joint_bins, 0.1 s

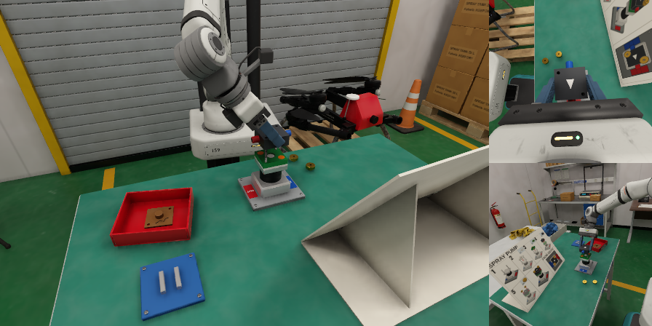R joints 8 18 102 37 75 59, 534 67 154, -9 60 -79, 99 15 0, 57. Torso joints 399. Camera 1066 -76 445, -82 13 -55, 17 99 -3

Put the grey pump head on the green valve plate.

128 128 128 128 127 127 111 128
